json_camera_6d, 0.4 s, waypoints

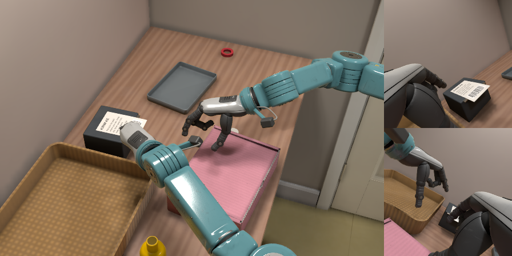R 20 25 1162, -41 79 46, -89 -45 -3, 41, tips 15 8 124, 15 85 125, 6 43 74. L -122 40 1137, -5 25 97, 72 68 -14, 71, tips 15 12 123, 16 -104 124, 6 -44 74. Base. Camera 960, 1 -72 -69
{"right": {"position": [0.020, 0.025, 1.162], "rotation": [-0.180, 0.425, -0.887, -0.893, -0.449, -0.034], "gripper": 0.041, "thumb": [0.015, 0.008, 0.124], "index": [0.015, 0.085, 0.125], "middle": [0.006, 0.043, 0.074]}, "left": {"position": [-0.122, 0.040, 1.137], "rotation": [0.689, -0.693, 0.213, 0.724, 0.676, -0.141], "gripper": 0.071, "thumb": [0.015, 0.012, 0.123], "index": [0.016, -0.104, 0.124], "middle": [0.006, -0.044, 0.074]}, "base": [0.000, 0.000, 0.000]}

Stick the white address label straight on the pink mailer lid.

{"right": {"position": [-0.010, 0.016, 1.186], "rotation": [-0.155, 0.469, -0.869, -0.843, -0.522, -0.132], "gripper": 0.025, "thumb": [0.015, 0.020, 0.124], "index": [0.015, 0.073, 0.125], "middle": [0.006, 0.043, 0.074]}, "left": {"position": [-0.122, 0.040, 1.137], "rotation": [0.689, -0.693, 0.213, 0.724, 0.676, -0.141], "gripper": 0.071, "thumb": [0.016, 0.013, 0.123], "index": [0.016, -0.106, 0.124], "middle": [0.005, -0.044, 0.074]}, "base": [0.000, 0.000, 0.000]}
